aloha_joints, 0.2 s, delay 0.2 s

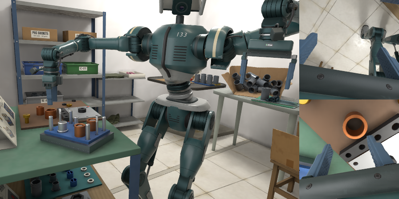R joints 85 74 -96 98 -93 79 -106, 432 -414 99, 1 1 -100, -76 -65 -1, 63. L joints 30 115 -21 122 114 -88 21, 293 425 279, 0 0 -100, 0 -100 0, 110. Torso joints 379. Base. Camera 1037 505 361, -82 -53 -22, -55 83 5
[0.516, 2.000, -0.363, 2.125, 1.986, -1.533, 0.361, 1.00, 1.485, 1.288, -1.679, 1.714, -1.617, 1.377, -1.846, 0.58, 0.379, 0.000, 0.000, 0.000]

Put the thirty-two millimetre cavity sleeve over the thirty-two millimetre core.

[0.516, 2.001, -0.363, 2.126, 1.986, -1.533, 0.362, 1.00, 1.434, 1.296, -1.695, 1.657, -1.636, 1.318, -1.904, 0.58, 0.379, 0.000, 0.000, 0.000]
